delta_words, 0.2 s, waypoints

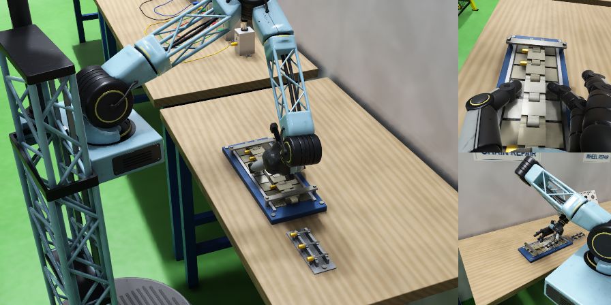R 98 1091 1597, -26 65 72, 93 -3 36, 50, tips 0 -38 175, 30 98 174, 0 36 178, -30 99 174. Base. Camera 1138, -1 55 84, 100 2 0

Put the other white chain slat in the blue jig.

R up 2 tipaway 0 open 2t500499500i500499501m500501500r500500500 B500500500
